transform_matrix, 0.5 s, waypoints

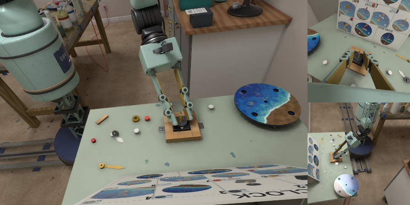R 682 -471 59, 23 -71 -66, -95 -30 0, 38. Camera 631 -840 493, -5 71 -70, 99 -3 -11
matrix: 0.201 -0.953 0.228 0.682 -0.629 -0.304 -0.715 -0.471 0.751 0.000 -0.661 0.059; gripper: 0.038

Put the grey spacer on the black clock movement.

matrix: 0.201 -0.953 0.229 0.682 -0.629 -0.304 -0.716 -0.471 0.751 0.000 -0.660 0.060; gripper: 0.049
